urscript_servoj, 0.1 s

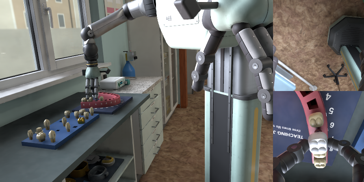R joints 79 100 -102 111 -67 -6 38, 297 -555 98, 0 -1 -100, 49 87 0, 24, tips 0 -22 144, 23 78 145, 0 19 146, -23 78 145. L joints 2 129 -9 130 -58 25 -136, 353 433 313, 0 0 -100, 0 -100 0, 126, tips 0 76 145, 23 -74 147, 0 -74 147, -23 -74 147. Torso joints 784. Base. Camera 613 668 403, -41 -88 -24, -90 43 -7
servoj([1.3776, 1.7518, -1.7834, 1.9330, -1.1778, -0.1132, 0.6700]) # right
rq_move(207) # right
set_thumb([0.000, -0.022, 0.144]) # right
set_index([0.023, 0.078, 0.145]) # right
set_middle([0.000, 0.019, 0.146]) # right
set_ring([-0.023, 0.078, 0.145]) # right
servoj([0.0378, 2.2550, -0.1588, 2.2740, -1.0194, 0.4420, -2.3815]) # left
rq_move(0) # left
set_thumb([0.000, 0.076, 0.145]) # left
set_index([0.023, -0.074, 0.147]) # left
set_middle([0.000, -0.074, 0.147]) # left
set_ring([-0.023, -0.074, 0.147]) # left
set_torso([0.784])
set_base([0.000, 0.000, 0.0000])

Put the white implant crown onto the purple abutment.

servoj([1.3533, 1.7338, -1.8114, 1.9152, -1.1246, -0.1233, 0.6638]) # right
rq_move(237) # right
set_thumb([0.000, -0.014, 0.142]) # right
set_middle([0.000, 0.008, 0.143]) # right
set_base([0.000, 0.000, 0.0004])
